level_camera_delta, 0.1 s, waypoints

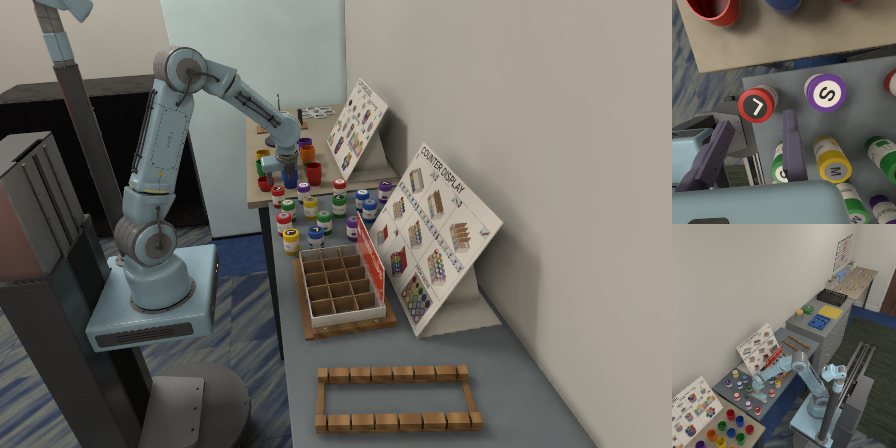R -173 590 1258, -9 92 37, 97 -1 25, 53. Base. Camera 694, -2 52 85, 100 4 0

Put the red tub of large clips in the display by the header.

R492509505504508501500 B500500500
